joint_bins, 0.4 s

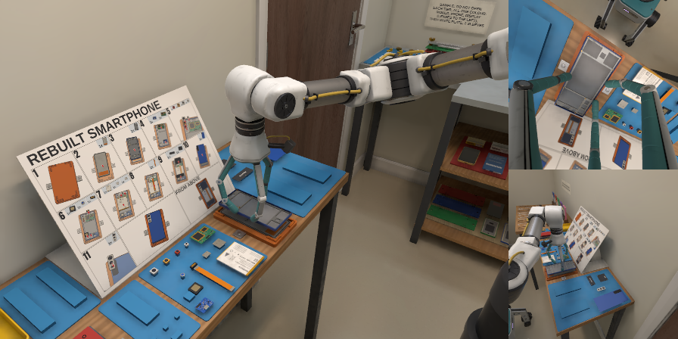R joints 57 31 -72 108 63 -98 -17, 529 -77 46, 0 0 -100, 6 100 0, 66, tips 0 -55 199, 25 20 198, -24 20 198. Torso joints 422. Base. Camera 149 524 612, 44 -72 -54, -85 -53 1

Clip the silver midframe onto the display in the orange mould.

124 126 124 123 121 133 128 74 128 128 128 128 128 128 128 128 128 128 128 128 128
